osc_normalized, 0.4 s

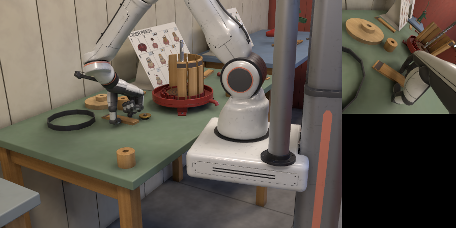R 531 -149 761, -1 -2 -100, -24 -97 3, 28, tips 23 32 154, 23 100 156, 9 62 99, -14 57 88, -31 57 80. Base. Camera -122 1125 1302, 32 -88 -34, -94 -33 -3

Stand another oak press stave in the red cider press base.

[0.030, -0.006, 0.191, 0.000, 0.000, 0.000, 0.59, 0.000, 0.000, 0.000, 0.000, 0.000, 0.000, 0.000, -0.001, 0.012, 0.001, 0.000, 0.014, 0.004, 0.001, 0.008, 0.000, 0.000, 0.000]
